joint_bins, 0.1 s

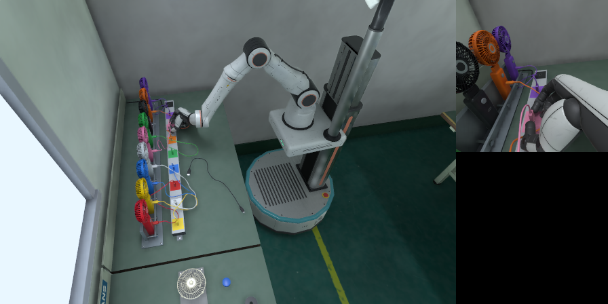R joints 4 41 107 94 -48 32, 744 -199 35, 70 -12 -70, -19 -98 -3, 9, tips 24 45 155, 25 89 157, 9 62 105, -14 57 94, -30 55 85. Torso joints 479. Base. Camera 688 956 1137, -15 -62 -77, -97 25 -1

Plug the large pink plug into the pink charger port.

128 127 131 119 125 139 16 128 128 128 128 128 128 128 128 128 128 128 128 128 128 128 128 128 128 128
